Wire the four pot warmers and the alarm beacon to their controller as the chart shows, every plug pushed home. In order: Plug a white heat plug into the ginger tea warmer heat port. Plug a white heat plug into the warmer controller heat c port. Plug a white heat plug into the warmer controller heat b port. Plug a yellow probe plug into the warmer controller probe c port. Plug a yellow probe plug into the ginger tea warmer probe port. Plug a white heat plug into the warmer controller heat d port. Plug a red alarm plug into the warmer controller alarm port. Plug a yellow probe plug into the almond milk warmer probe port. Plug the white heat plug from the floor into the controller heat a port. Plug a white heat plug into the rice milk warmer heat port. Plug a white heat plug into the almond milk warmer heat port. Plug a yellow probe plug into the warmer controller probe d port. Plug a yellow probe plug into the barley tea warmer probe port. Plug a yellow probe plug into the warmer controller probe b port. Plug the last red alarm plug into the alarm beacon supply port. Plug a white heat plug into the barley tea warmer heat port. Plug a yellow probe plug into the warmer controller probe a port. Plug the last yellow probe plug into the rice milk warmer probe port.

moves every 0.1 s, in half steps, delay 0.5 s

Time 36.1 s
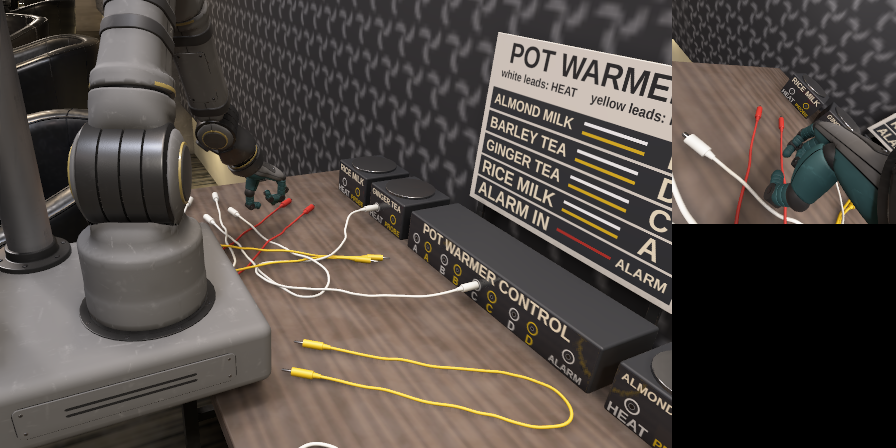C527 R468609485494599509580500560011t514522590i515557592m505536562e445498418

B461523497
B462522497
B471517498
B486509499
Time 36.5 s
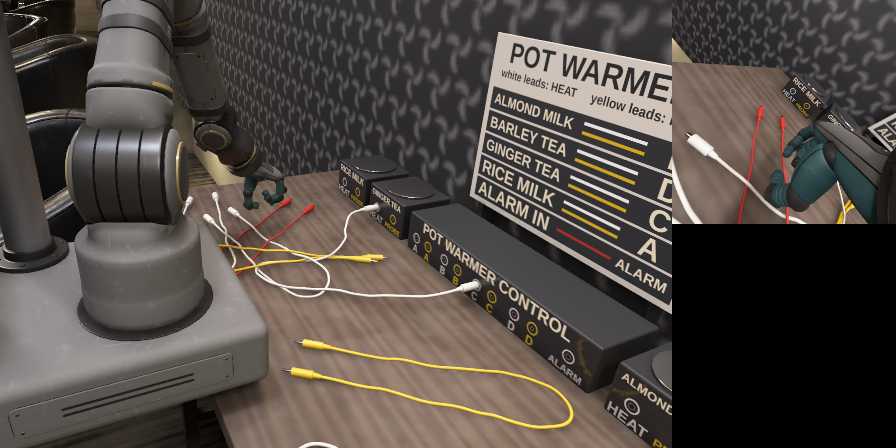C527 R465609485493599509580500559011t514522590i515557592m505536562e440498419

hold
hold
hold
hold
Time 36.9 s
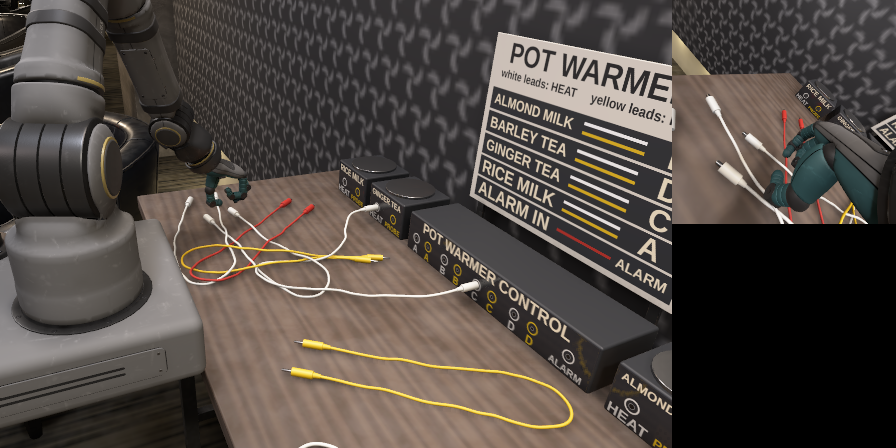C527 R445609486494599509581500559011t514522590i515557592m505536562e423498420

hold
hold
R488510506504500497500
R475522515505498494500
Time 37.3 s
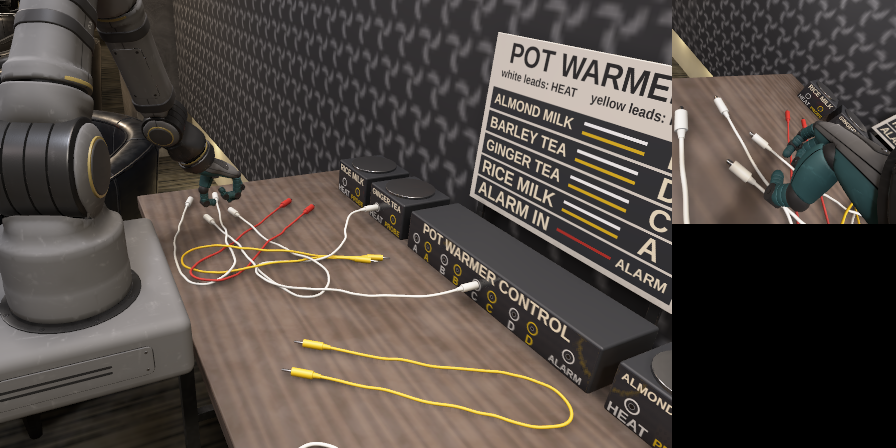C527 R446609486494599509581500559011t514522590i515557592m505536562e422498420

R466538519508498488500
R469546518509498486500
R480544510507498490500
R490536502
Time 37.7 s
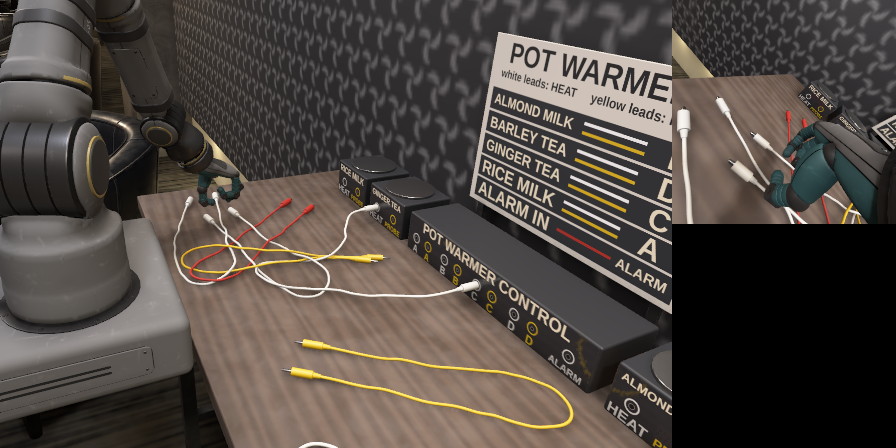C527 R446609486494599509581499559011t514522590i515557592m505536562e422499420

R500524500503500499500
R503514499
hold
R501502498
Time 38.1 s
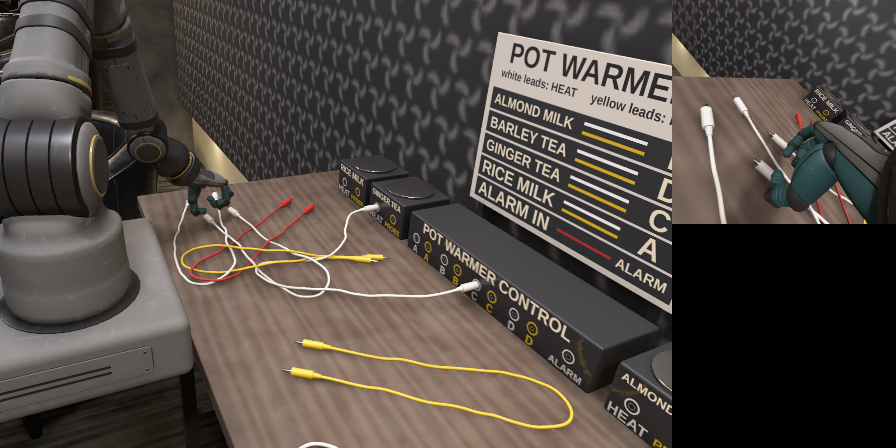C527 R440618490502599514580490560011t514522590i515557592m505536562e417505428

hold
Rt500503500i500497500
Rt500505500i500495500
Ri500495500
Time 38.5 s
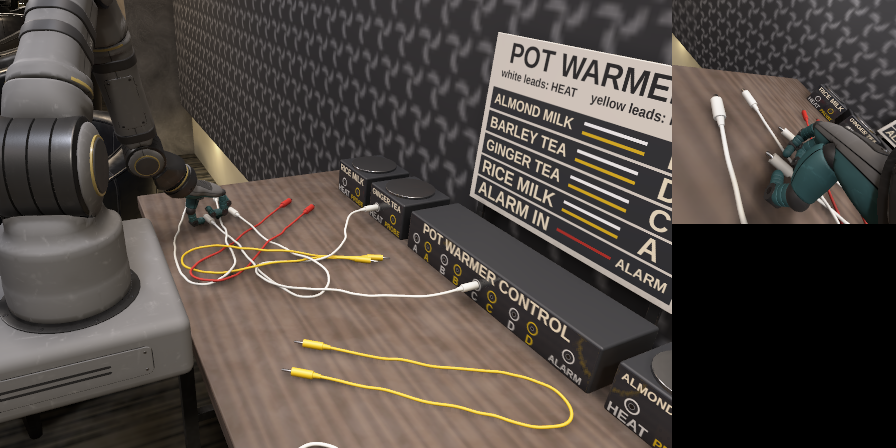C527 R440621490502599515580490559011t514523590i515557592m505536562e417507430

Ri500495500
Ri500495500
Rt500501500i501495500
Rt500502500i500499499
Rt500499499i500498498
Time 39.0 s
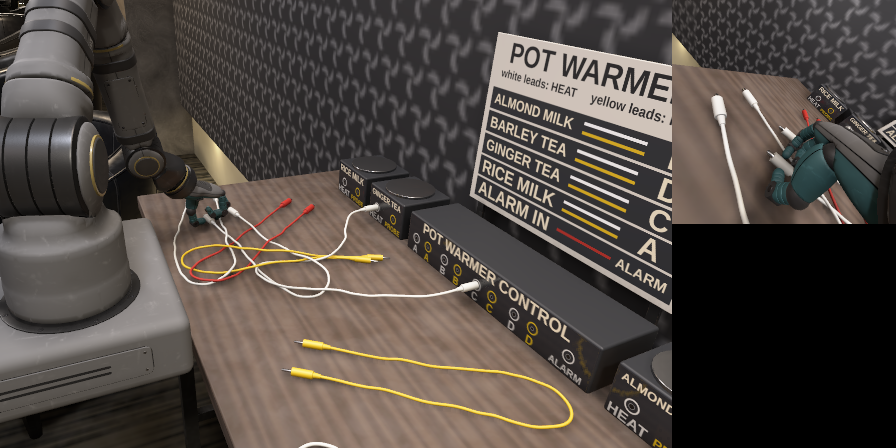C527 R440621490502599515580490559005t514527590i515553592m505536562e417507430

Rt501502498i501496497m500501498
Rt501504497i501494497m501500497
hold
Rt501505498i501495498m500500497
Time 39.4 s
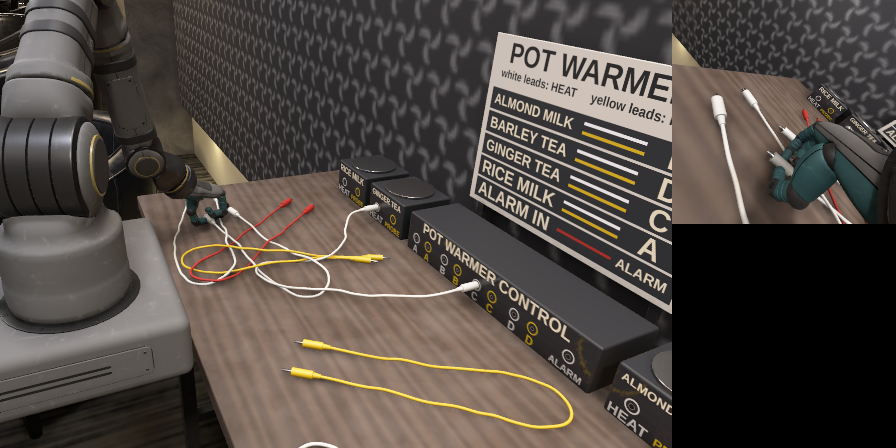C527 R440621490502599515580490559003t514528590i515550592m505536562e417507430

hold
Rm500500497
Rt500505498
hold
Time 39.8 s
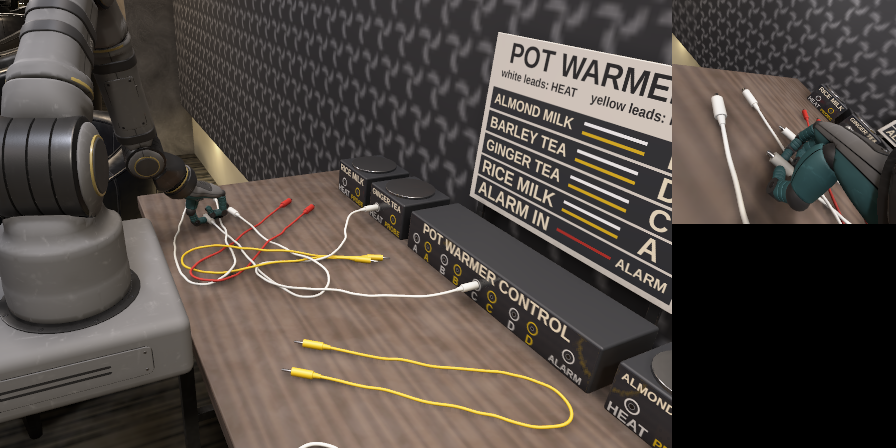C527 R440621490502599515580490559002t515528589i515548591m506536559e417507430

R503498499t501507497i501493497m500500498
R503490499t501512494i502488494m500501498
R503480499t502516492i503486491
R504462497i503486491m500501499
R510446494500506500500t502516492i503485491m500501499
R528436483499528502500
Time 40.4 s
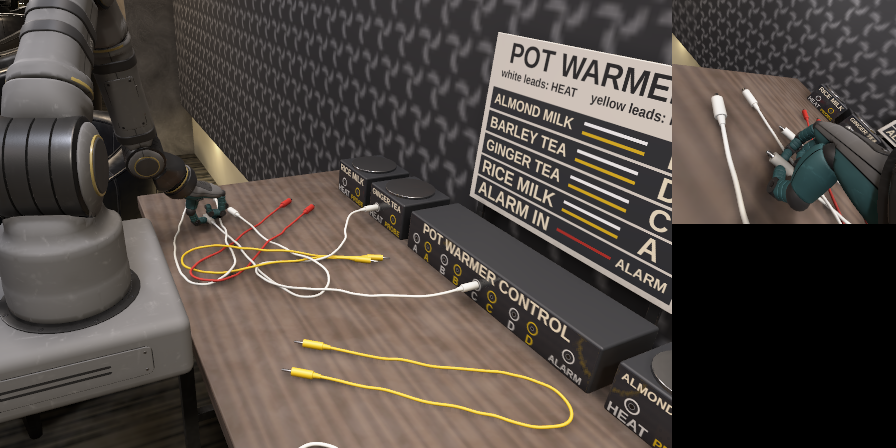C527 R440621490502599515580490559002t515528589i516548591m506536556e417507430

R550438471499550502500
R567450459498564504500
R579462452498566504500
R591474444497566505500
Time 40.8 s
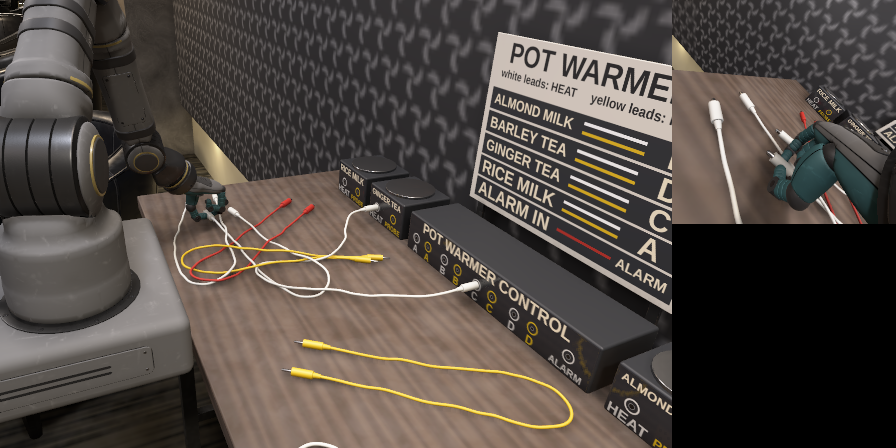C527 R440615490502599515580490559001t515529589i515547591m505538554e418503426

R599480439498564504500
R605484435498562504500
R607488434498560504500
R610492433498558504500
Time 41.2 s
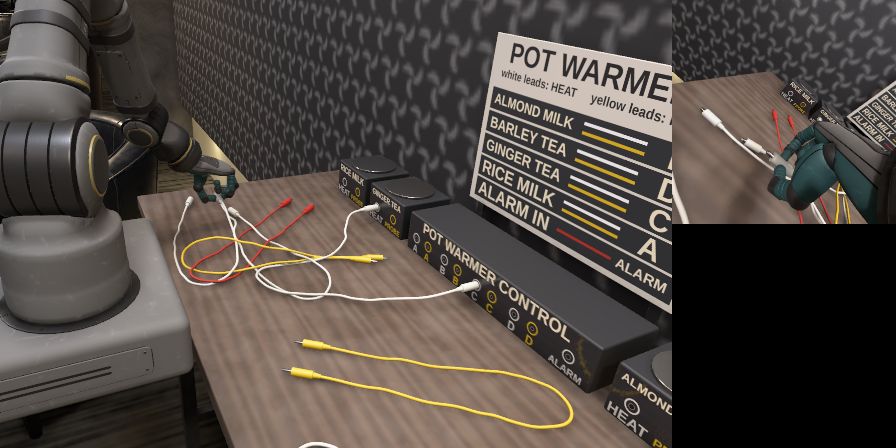C527 R451605483505599513596492527001t515529590i516547592m505538553e421498420

R613496432499558502500
R615498431501556503500
R616500430501554503500
R617504428501552503500
